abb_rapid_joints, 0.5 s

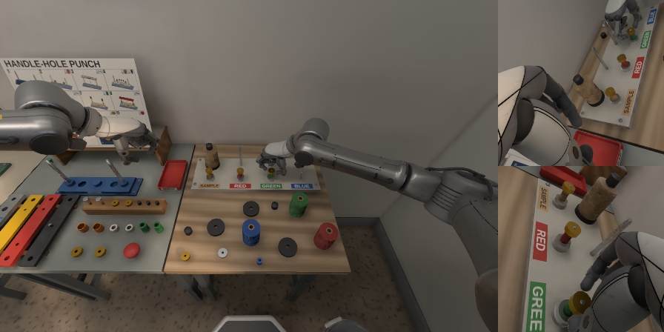R joints 50 44 -61 104 62 -52 2, 633 -83 60, 0 -1 -100, 46 89 -1, 19, tips 16 26 122, 17 75 123, 7 47 80, -11 44 71. L joints 84 92 -98 131 79 -30 17, 549 299 223, 0 0 -100, -70 71 0, 12, tips 16 -31 122, 18 -71 123, 7 -47 80, -11 -43 71. Torso joints 752. Base. Head 0 48. Camera 134 1 648, 67 0 -75, 0 -100 0
T_ROB_R: MoveAbsJ [49.6,44.0,-60.8,104.0,62.4,-52.5,2.2], vmax, fine, tool0;
T_ROB_R: g_MoveTo 18.8;
T_ROB_R: Set_thumb [15.7,26.2,122.0];
T_ROB_R: Set_index [17.5,75.1,123.4];
T_ROB_R: Set_middle [7.0,47.2,80.1];
T_ROB_R: Set_ring [-10.6,43.7,70.8];
T_ROB_L: MoveAbsJ [84.0,91.7,-97.5,131.0,78.6,-30.4,17.3], vmax, fine, tool0;
T_ROB_L: g_MoveTo 12.2;
T_ROB_L: Set_thumb [16.4,-30.8,122.0];
T_ROB_L: Set_index [17.9,-71.4,123.3];
T_ROB_L: Set_middle [7.0,-47.1,80.4];
T_ROB_L: Set_ring [-10.8,-43.3,71.3];
Set_torso [751.6];
Set_base [0.0,0.0,0.0];
Set_head [-0.1,48.0];

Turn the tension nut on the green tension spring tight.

T_ROB_R: MoveAbsJ [50.6,44.2,-61.0,102.7,66.8,-51.9,-3.0], vmax, fine, tool0;
T_ROB_R: g_MoveTo 12.6;
T_ROB_R: Set_thumb [16.7,31.2,122.0];
T_ROB_R: Set_index [18.5,70.1,123.4];
T_ROB_R: Set_middle [7.0,47.2,80.2];
T_ROB_R: Set_ring [-10.6,43.8,70.9];
T_ROB_L: MoveAbsJ [84.0,91.7,-97.5,131.0,78.7,-30.4,17.3], vmax, fine, tool0;
T_ROB_L: g_MoveTo 12.6;
T_ROB_L: Set_thumb [16.3,-30.8,122.0];
T_ROB_L: Set_index [17.8,-71.2,123.3];
T_ROB_L: Set_middle [6.2,-47.2,80.3];
T_ROB_L: Set_ring [-10.8,-43.3,70.7];
Set_base [0.1,0.1,0.0];
